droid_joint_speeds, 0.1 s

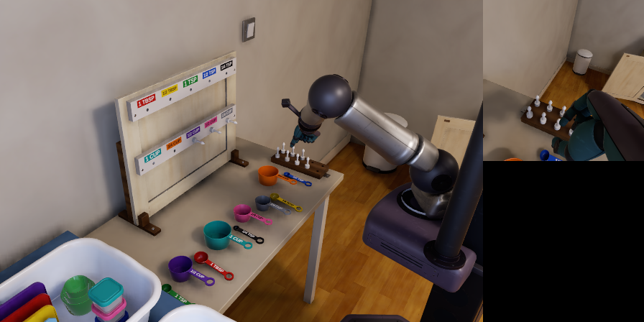R joints -44 55 -63 110 59 12 41, 588 -108 154, 43 7 -90, 21 -98 2, 10, tips 15 30 124, 15 65 125, 7 44 74, -10 41 66, -21 39 59. Torso joints 650. Base. Camera -231 987 904, 60 -60 -52, -70 -71 1

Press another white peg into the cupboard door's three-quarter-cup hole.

[0.27, 0.44, -0.18, -0.43, -0.41, 0.71, 0.12, 0.90, 0.000, 0.000, 0.000, 0.000, 0.000, 0.000, 0.000, 0.000, 0.000, 0.000, 0.000, 0.000, 0.000, 0.000, 0.000, 0.000, 0.000, 0.000, 0.00]
